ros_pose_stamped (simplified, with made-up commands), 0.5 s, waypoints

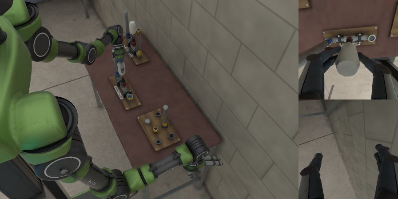R 581 -236 1008, 55 -11 -83, 82 -13 56, 126, tips 0 -75 146, 12 74 147, -12 74 147. L 496 577 971, 2 4 -100, -18 -98 -4, 36, tips 0 28 145, 12 -26 146, -12 -25 146. Base. Camera 154 -593 2129, 26 58 -78, 90 -43 -1
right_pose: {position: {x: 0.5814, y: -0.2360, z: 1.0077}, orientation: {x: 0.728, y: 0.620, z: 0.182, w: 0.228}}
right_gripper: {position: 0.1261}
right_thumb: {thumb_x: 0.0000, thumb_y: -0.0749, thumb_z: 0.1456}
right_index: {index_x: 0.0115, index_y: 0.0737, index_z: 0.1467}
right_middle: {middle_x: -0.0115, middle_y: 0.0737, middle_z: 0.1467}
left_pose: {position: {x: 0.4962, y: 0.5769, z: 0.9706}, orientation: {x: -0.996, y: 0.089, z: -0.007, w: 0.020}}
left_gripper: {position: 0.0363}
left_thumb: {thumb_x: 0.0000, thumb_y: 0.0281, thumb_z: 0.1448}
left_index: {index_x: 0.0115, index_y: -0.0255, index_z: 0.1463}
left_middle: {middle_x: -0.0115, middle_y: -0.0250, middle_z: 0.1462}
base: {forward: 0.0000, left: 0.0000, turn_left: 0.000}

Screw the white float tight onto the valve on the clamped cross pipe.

right_pose: {position: {x: 0.5814, y: -0.2349, z: 1.0082}, orientation: {x: 0.726, y: 0.622, z: 0.183, w: 0.227}}
right_index: {index_x: 0.0115, index_y: 0.0736, index_z: 0.1467}
right_middle: {middle_x: -0.0115, middle_y: 0.0736, middle_z: 0.1467}
left_pose: {position: {x: 0.4962, y: 0.5771, z: 0.9699}, orientation: {x: -0.734, y: 0.679, z: -0.010, w: 0.010}}
left_gripper: {position: 0.0224}
left_thumb: {thumb_x: 0.0000, thumb_y: 0.0176, thumb_z: 0.1423}
left_index: {index_x: 0.0115, index_y: -0.0179, index_z: 0.1446}
left_middle: {middle_x: -0.0115, middle_y: -0.0172, middle_z: 0.1446}
base: {forward: 0.0001, left: 0.0001, turn_left: 0.000}
